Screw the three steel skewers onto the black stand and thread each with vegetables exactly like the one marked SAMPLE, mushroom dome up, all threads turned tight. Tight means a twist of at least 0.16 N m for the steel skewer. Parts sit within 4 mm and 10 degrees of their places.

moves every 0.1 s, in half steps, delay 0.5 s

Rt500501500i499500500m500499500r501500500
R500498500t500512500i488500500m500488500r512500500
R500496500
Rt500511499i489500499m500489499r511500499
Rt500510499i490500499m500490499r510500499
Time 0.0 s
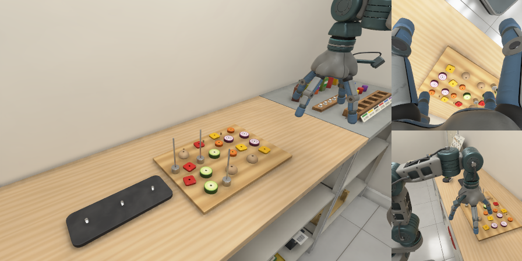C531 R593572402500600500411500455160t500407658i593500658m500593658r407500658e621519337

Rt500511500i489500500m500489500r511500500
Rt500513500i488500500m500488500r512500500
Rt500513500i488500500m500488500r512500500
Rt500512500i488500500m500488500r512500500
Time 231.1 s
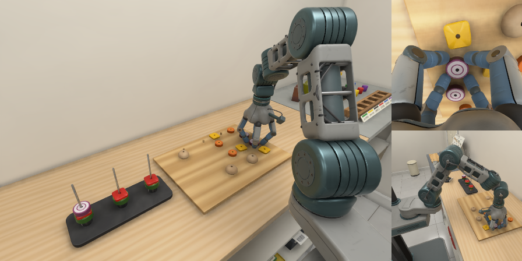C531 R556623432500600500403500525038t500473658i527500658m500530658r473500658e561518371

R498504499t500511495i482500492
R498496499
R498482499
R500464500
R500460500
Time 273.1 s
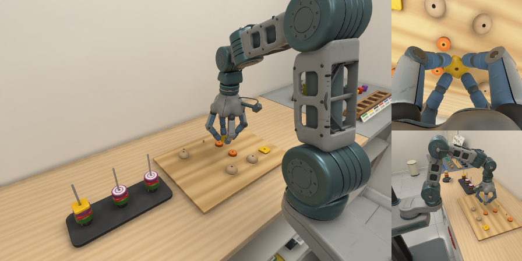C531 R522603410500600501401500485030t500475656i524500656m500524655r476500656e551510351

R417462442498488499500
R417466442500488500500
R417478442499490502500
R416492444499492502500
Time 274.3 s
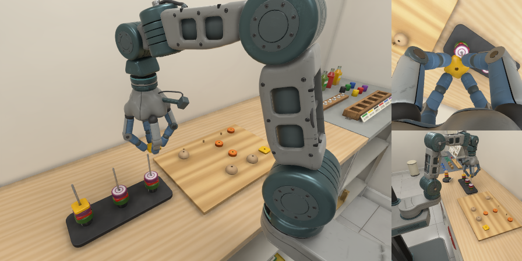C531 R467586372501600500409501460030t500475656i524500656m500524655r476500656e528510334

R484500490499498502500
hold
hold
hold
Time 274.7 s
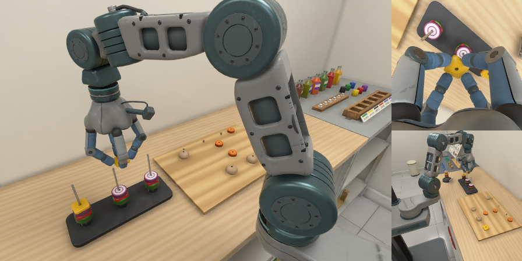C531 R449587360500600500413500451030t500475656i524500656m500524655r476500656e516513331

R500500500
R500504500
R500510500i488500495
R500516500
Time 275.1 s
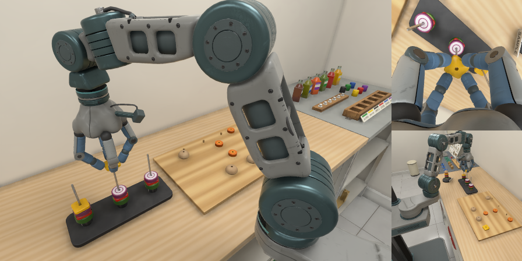C531 R446587358500600500413500450030t500475656i524500656m500524655r476500656e512514330

R500520500
R500532500
R500550500
R500562500
R500566500
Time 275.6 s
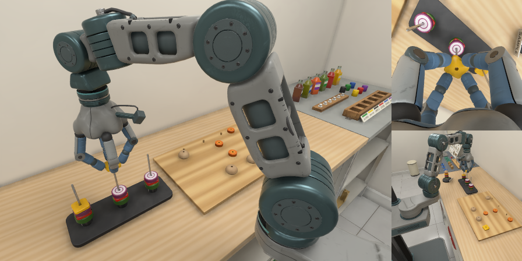C531 R446588358500600500413500450030t500475656i524500656m500524655r476500656e512514330

R502556501
R502538501
R502520501t500503499i494500498m500495498r506500498
R500508500t500501500i499500500m500501500r501500500
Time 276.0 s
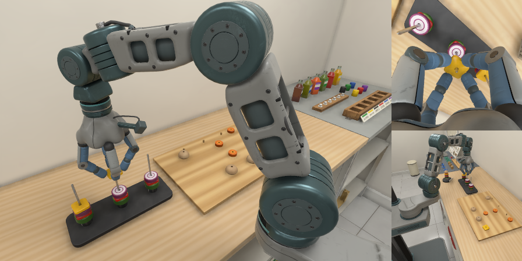C531 R446596358500600500413500450030t500475656i524500656m500524655r476500656e511515331

Rt500498500i502500500m500502500r498500500
Rt500497500i503500500m500503500r497500500
hold
hold
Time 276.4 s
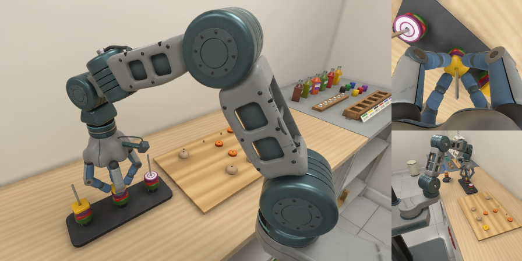C531 R446608358500600500413500450030t500475656i524500656m500524655r476500656e509517332

Rt500499500i502500500r498500500
Rt500498501i503500501m500502501r497500501
Rt500497501i503500501m500503501r497500501
Rr497500501
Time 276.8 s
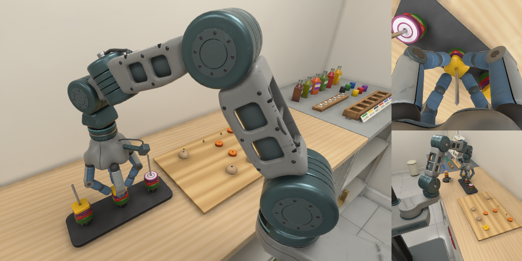C531 R446609358500600500413500450035t500473656i527500656m500526656r474500656e508517333

Ri502500500m500503501
Rt500499500
Ri501500500
R500492500
R500478500
R500452500
R500424500
R506414502
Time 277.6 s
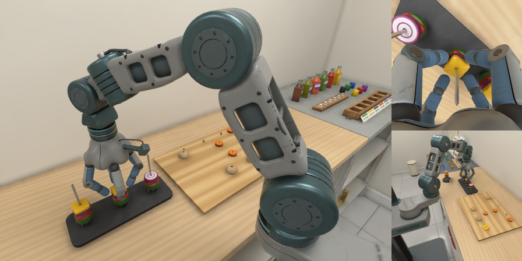C531 R446609358500600500413500450043t500469657i531500657m500531657r469500657e508517333

R512424507
R534444519500508500500
R562468534501522498500
R584484544501530498500t500502499i498500499m500497499r503500499
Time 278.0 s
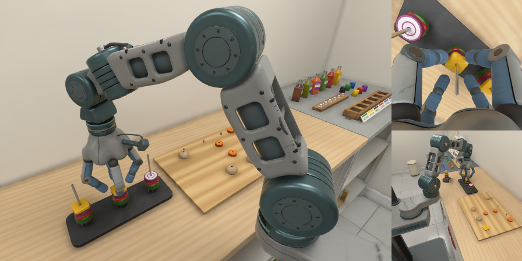C531 R446604358500600500413500450044t500468657i532500657m500531657r469500657e510516332

R595494550498532499500t500505499i493500498m500492498r508500498
R598498553498534499500t500501499i498500499m500498499r503500499
R600500554500534500500t500504499i494500498m500494498r506500498
R600504552501534498500t500498501i503500501m500504501r496500501
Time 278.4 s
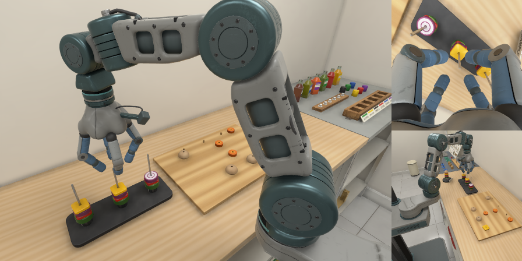C531 R449588360499600500412499452044t500468657i532500657m500532657r469500657e515513331

R600508552501534498500i503500502
R598514553499532497500m500505502r495500502
R598520553498532499500
R596526552500532500500t500499500
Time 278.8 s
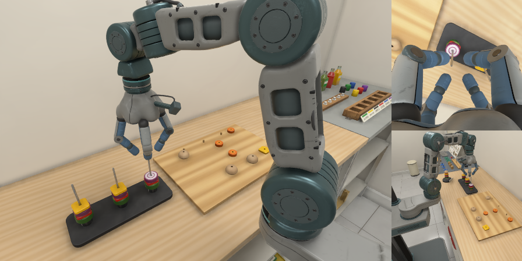C531 R469586370499600500403499474036t500471656i528500656m500527656r473500656e529509332

R595532550501530498500
R595534550501530498500
R595536550500532500500
R595538550500532500500
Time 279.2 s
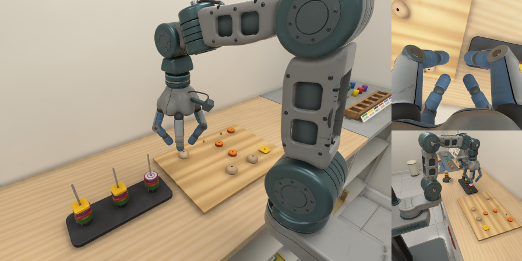C531 R490587381500600500400500498041t500470657i530500657m500530657r470500657e541507332

R593538549501530498500
R593536549501530498500
R593538547500530500500
R595538550500532500500
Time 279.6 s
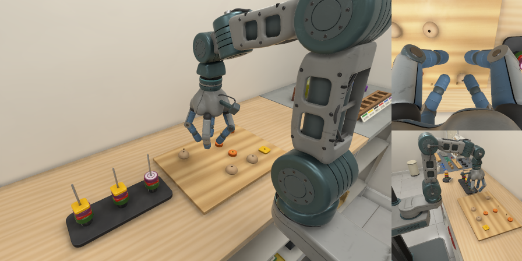C531 R511594392500600500402500522043t500469657i531500658m500531657r469500658e549507335

R595536550503532499500
R591536548503530499500
R586534544500528500500
R571528539500524500500
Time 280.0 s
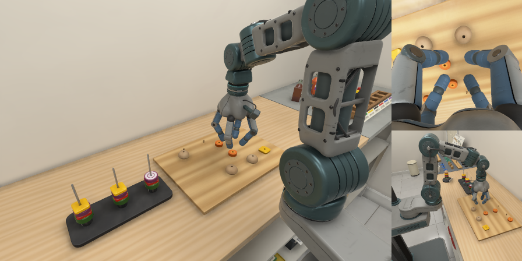C531 R531602403500600500410500544043t500469657i531500658m500531657r469500658e555507342

R550520527503516499500
R527510514503510499500
hold
R502500501
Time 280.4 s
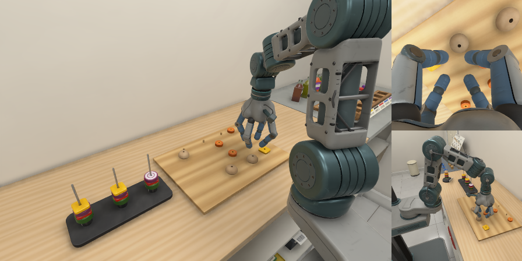C531 R551610413500600500422500563043t500469657i531500658m500531657r469500658e561509352

hold
hold
R498512499500508500500
R498524499500514500500
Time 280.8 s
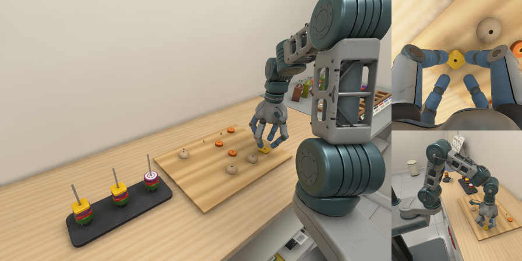C531 R563615420500600500432500573043t500469657i531500658m500531657r469500658e565511359

R500530500500510500500
R500530500
R500526500
R500518500
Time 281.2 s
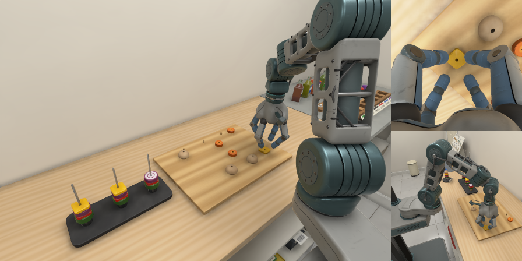C531 R563615420500600500432500573043t500469657i531500658m500531657r469500658e565511359

R500508500
hold
Rr499500500
Ri501500500
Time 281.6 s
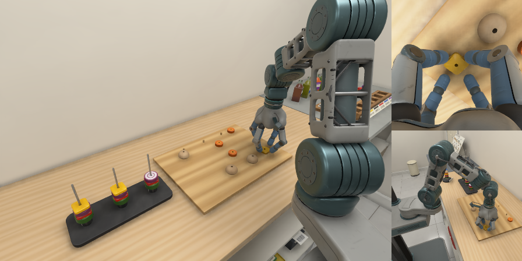C531 R563621420500600500437500578043t500469657i531500658m500531657r469500658e565513362

R500506500
R500510500
R500514500t500505500i495500500m500494500r505500500
Rt500502500i498500499m500498499r502500499
Rt500504498i492500497m500492497r508500497
Rt500508497i486500495m500486495r513500495
Rt500509497i485500495m500485495r514500495
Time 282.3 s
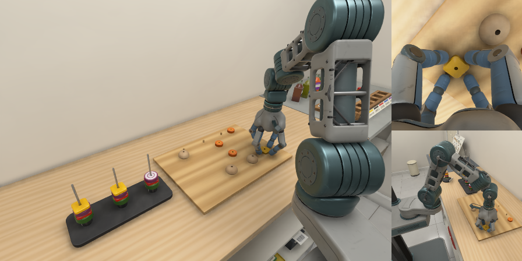C531 R563623420500600500437499578043t500469657i531500657m500531657r469500657e565513363

R500506500500500500500i488500496
R500502500
R500496500
R500488500
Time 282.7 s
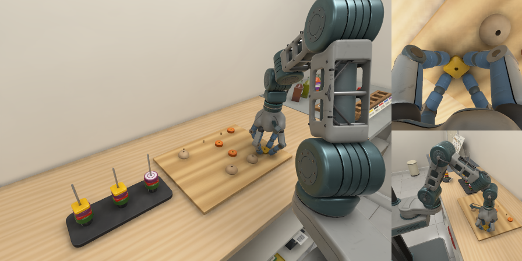C531 R563623420500600500437500578036t500472656i526500656m500527656r474500656e565513363

R500472500
R500460500
R500460500
R500470500
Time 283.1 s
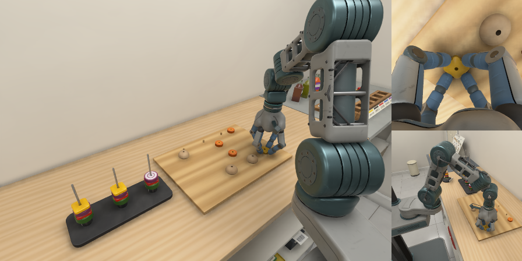C531 R563623420500600500437500578030t500474656i525500656m500524656r476500656e565513363

R500484500
hold
hold
hold
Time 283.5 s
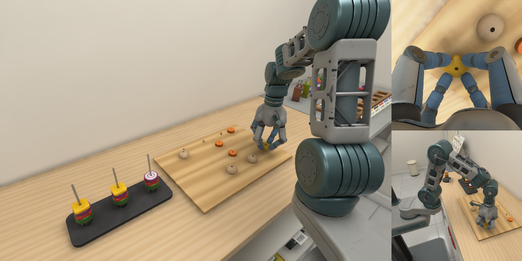C531 R563617420500600500437500578030t500474656i525500656m500524656r476500656e565512360

R489496494
R473492486
R446484474
R424478463
R410474456500502500500
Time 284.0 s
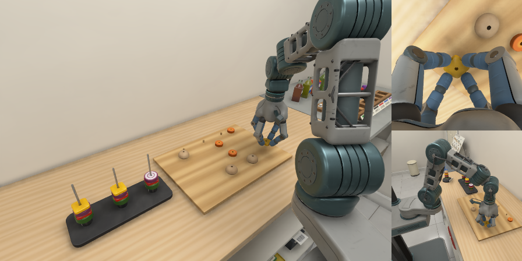C531 R563614420500600500437500578030t500474656i525500656m500524656r476500656e565511358

R407472453
R404470454
R404472454
R404472454498502499500
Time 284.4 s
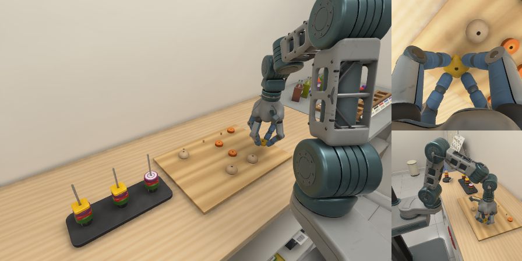C531 R557612417500600500437500578030t500474656i524500656m500524656r476500656e562510355

R404472454e460498464
R405472452
R405472452499502502500
R406470455
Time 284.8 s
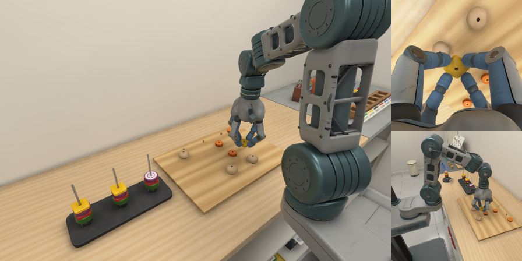C531 R537606407500600501438499578030t500474656i524500656m500524656r476500656e554508345

R404470454
R402472453
R404474454
R407474453500502500500
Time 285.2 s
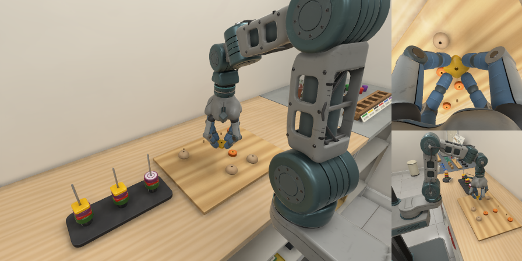C531 R516600397501600500439500579030t500474656i525500656m500524656r476500656e546508337

R407476453
R408482455
R415488460
R436494470499502502500
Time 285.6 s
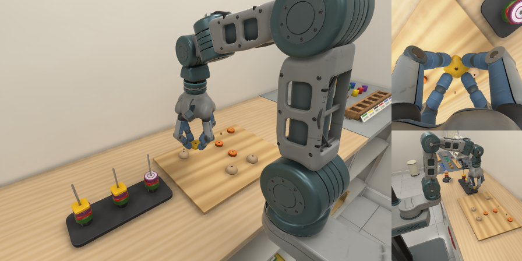C531 R495593387500600500440500580030t500474656i525500656m500524656r476500656e538508332

R460498481
R482498491
hold
hold
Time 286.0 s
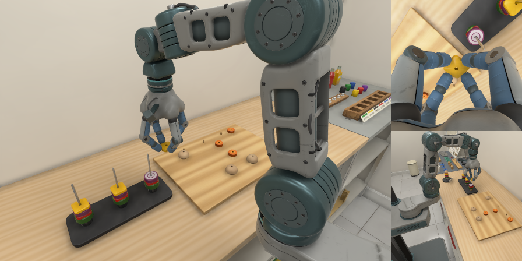C531 R475588377501600500441500580030t500474656i525500656m500524656r476500656e528509330

hold
hold
R502508501
R502514501
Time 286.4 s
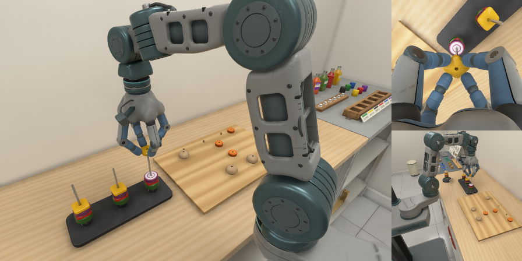C531 R465587372500600500441500581030t500474656i525500656m500524656r476500656e523510330

R500520500
R500524500
R500540500
R500556500i488501495m500489495r511501495
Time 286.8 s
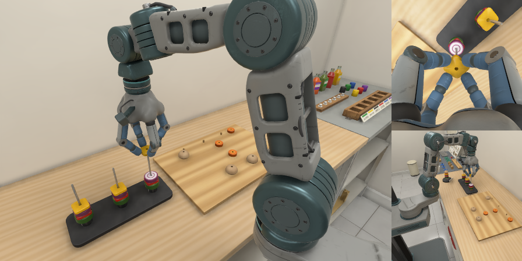C531 R465587372500600500441500581030t500474656i525500656m500524656r476500656e523510330

R500566500
R500564500
R500548500
R500530500t500504499i491501496m500492496r508501497
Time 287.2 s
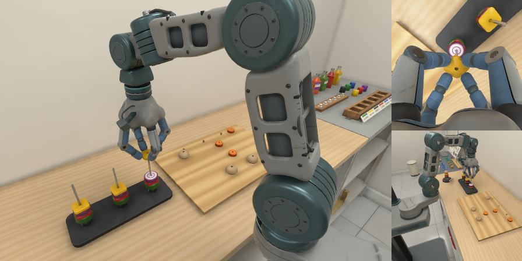C531 R465592372500600500441500581030t500474656i525500656m500524656r476500656e522511330

Rt500501500i497500499m500497499r503500499
R500504500t500499500i501500500m500501500r499500500
Rt500497500i503500500m500503500r497500500
hold
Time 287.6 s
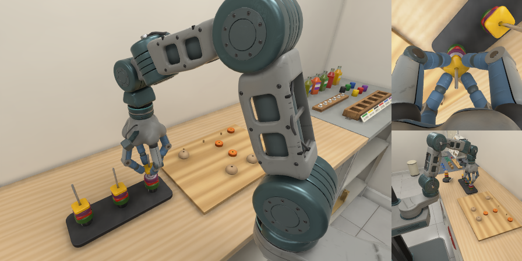C531 R465605372500600500441500581030t500474656i524500656m500524656r476500656e519512332

Rt500499500
Rt500501500
Rt500499501i502500501m500503501r498500501
Rt500498501i503500501m500504501r497500501
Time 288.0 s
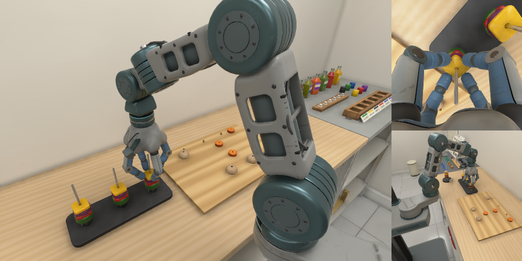C531 R465609372500600500441500581032t500473656i525500656m500525656r475500656e518513333

Rt500497501i504500501m500504501r496500501
Rm500503501
R500496500
R500484500t500499500
R502468501
R502440501m500501500
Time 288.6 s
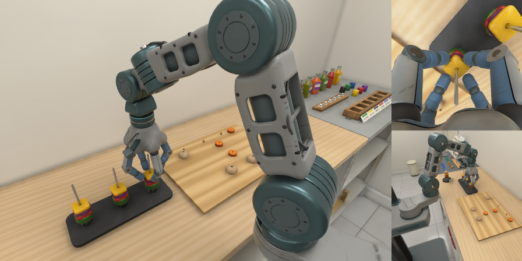C531 R465609372500600500441500581039t500471657i529500657m500529656r471500657e518513333

R502416501
R505412504500498500500
R516426510498494499500
R538458525499488497500t500505498i492500497m500491497r509500497
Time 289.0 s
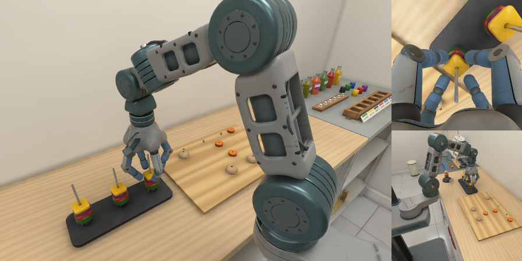C531 R465608372500600500441500581043t500469657i531500657m500531657r469500657e518512333

R562490540501482498500t500503500i498500500m500497500r502500500
R578514550500474500500t500507498i488500496m500488496r512500496
R584528555500470500500t500500502i501500502m500502502r498500502
R586538555498470499500t500505498i491500497m500490497r509500497
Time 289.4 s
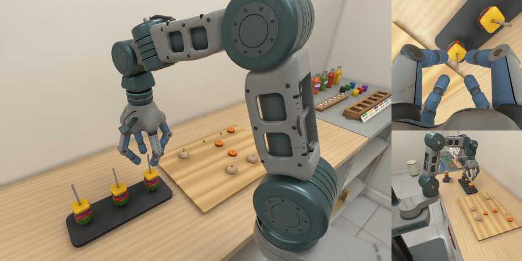C531 R466592372499600501441499581045t500468657i531500657m500532657r469500657e523510330

R587542553500470500500t500497501i505500502m500505502r495500502
R586544555500470500500
R586544555501470498500
R586544555501470498500
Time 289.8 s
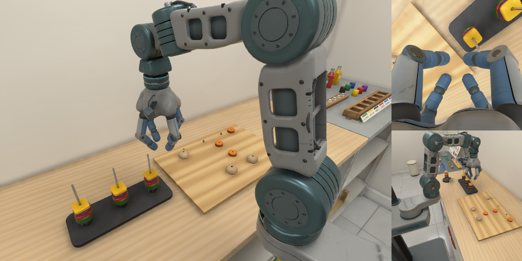C531 R478588380500600500431499572035t500472656i527500656m500526656r474500656e530509332

R587542553500472500500r498500501
R587542553500472500500
R584544555503472499500
R581542551503472499500
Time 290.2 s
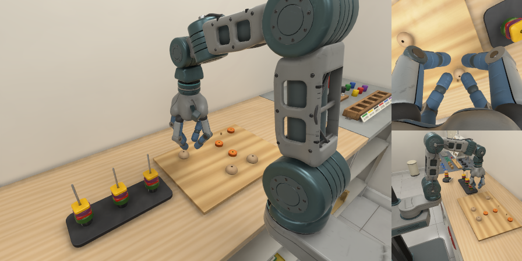C531 R496597392499600500416500554034t500472656i526500656m500525656r475500656e539509338

R574536547500474500500
R555526535500482500500
R534518523503488499500
R514508507
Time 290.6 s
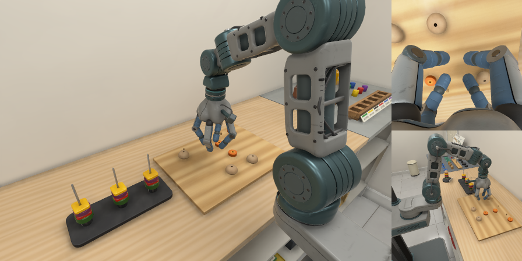C531 R515606404500600499406500535038t500471657i528500657m500528657r471500657e546510347

hold
R500500500500500500500
hold
hold
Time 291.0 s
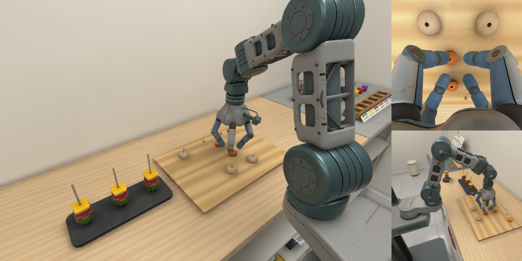C531 R530614414500600499401500517038t500471657i528500657m500528657r471500658e552512356

R500512500
R500526500
R500532500
R500530500
R500526500
